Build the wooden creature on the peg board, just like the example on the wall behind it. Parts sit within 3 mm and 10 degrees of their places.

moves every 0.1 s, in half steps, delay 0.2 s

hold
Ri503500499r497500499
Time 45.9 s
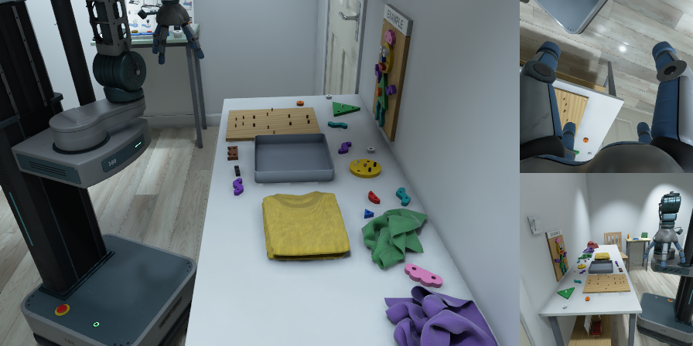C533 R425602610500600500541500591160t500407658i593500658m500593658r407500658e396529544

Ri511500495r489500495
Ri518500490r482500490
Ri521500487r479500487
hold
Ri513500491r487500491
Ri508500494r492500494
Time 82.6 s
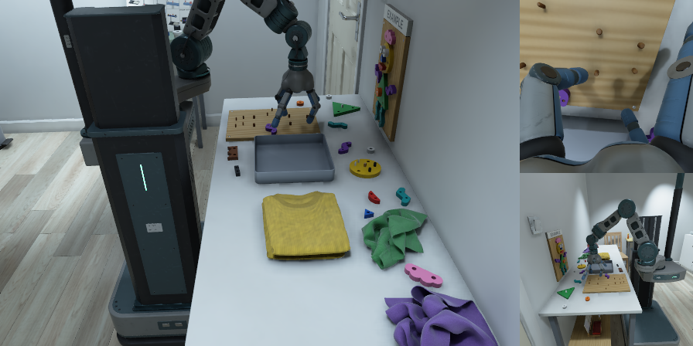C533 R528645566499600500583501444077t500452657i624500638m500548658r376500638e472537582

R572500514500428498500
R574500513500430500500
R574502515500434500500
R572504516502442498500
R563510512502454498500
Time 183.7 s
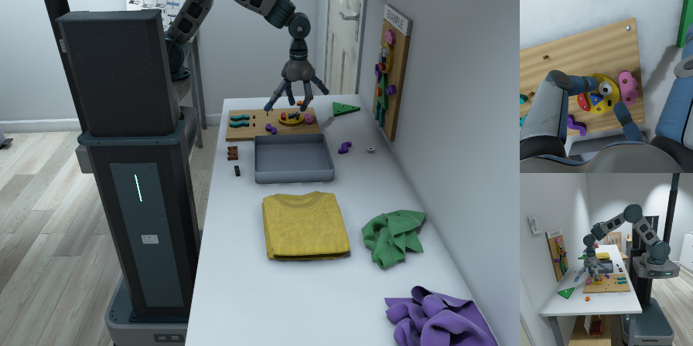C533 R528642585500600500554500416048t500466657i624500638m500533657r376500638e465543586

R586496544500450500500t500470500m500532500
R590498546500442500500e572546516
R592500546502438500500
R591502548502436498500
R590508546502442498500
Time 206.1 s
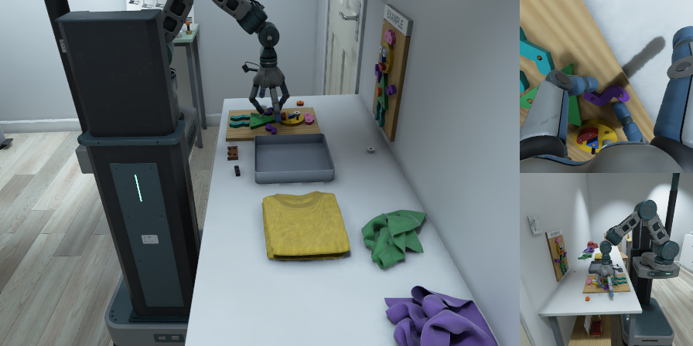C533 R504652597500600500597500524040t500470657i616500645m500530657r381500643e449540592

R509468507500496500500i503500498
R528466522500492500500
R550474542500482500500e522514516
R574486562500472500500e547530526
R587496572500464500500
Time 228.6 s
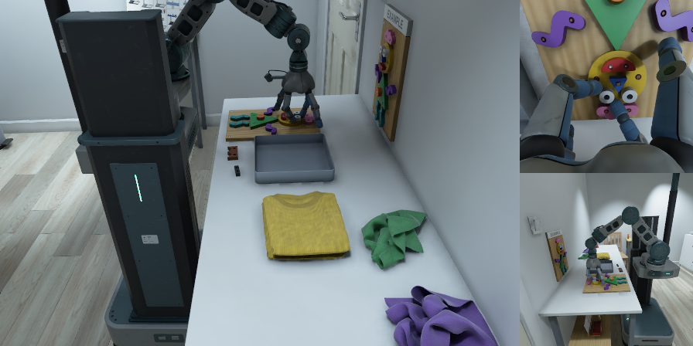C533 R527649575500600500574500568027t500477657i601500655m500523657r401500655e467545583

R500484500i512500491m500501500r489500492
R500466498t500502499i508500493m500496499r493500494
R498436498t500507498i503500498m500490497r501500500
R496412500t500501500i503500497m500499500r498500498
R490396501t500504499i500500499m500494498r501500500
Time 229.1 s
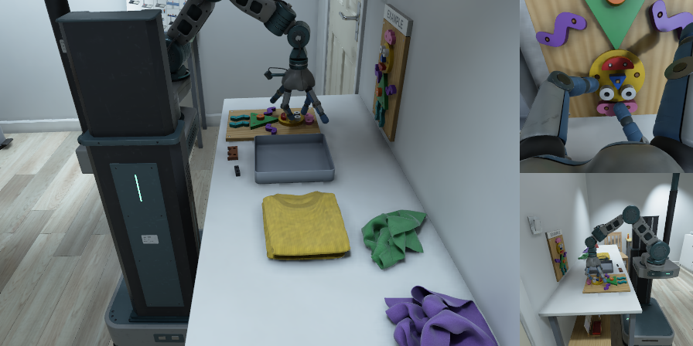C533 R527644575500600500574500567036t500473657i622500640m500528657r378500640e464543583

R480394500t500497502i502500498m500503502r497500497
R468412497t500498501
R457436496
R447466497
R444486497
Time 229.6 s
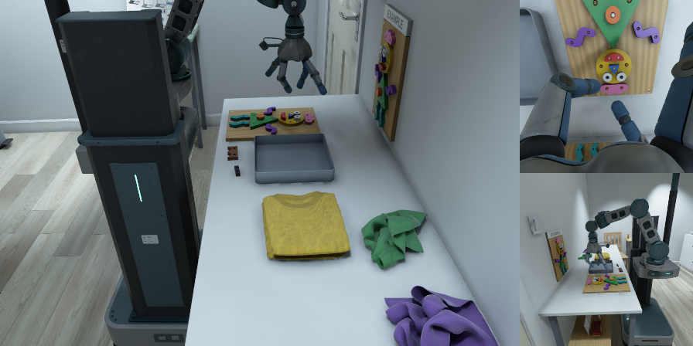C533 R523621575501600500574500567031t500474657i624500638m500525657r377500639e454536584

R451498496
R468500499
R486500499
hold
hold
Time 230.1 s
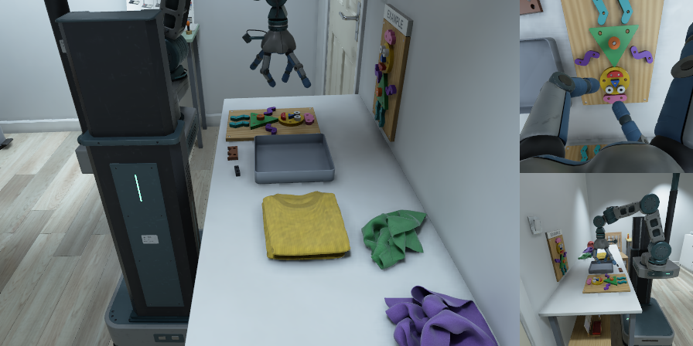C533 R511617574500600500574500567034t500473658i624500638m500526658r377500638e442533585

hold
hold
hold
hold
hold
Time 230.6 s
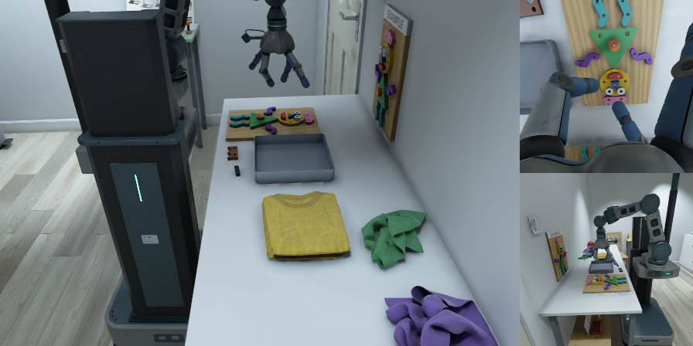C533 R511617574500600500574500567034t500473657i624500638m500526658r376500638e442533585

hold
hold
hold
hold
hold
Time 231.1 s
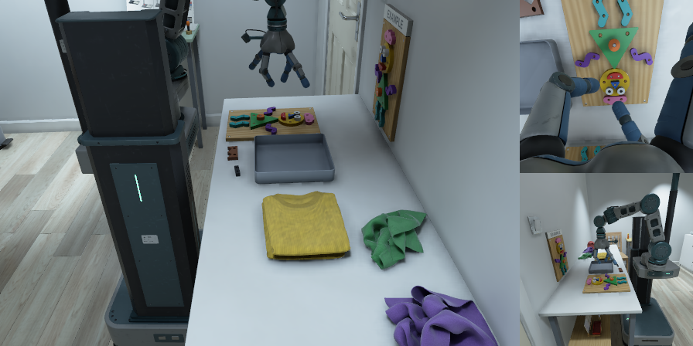C533 R511617574500600500574500567034t500473657i624500638m500526658r376500638e442533585

done
